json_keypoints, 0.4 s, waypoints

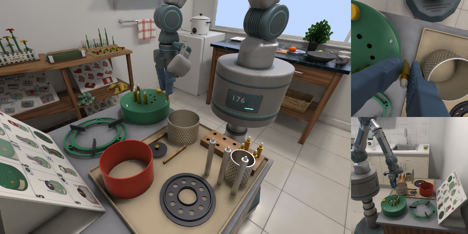R 356 -272 148, 0 1 -100, 38 92 1, 13. Base. Camera 917 19 454, -75 -35 -56, -43 90 2
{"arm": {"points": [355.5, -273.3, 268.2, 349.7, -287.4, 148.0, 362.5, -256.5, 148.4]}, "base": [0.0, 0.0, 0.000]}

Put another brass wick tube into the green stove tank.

{"arm": {"points": [307.6, -408.5, 260.7, 302.4, -421.3, 140.7, 313.0, -395.7, 140.8]}, "base": [0.0, -0.1, 0.000]}
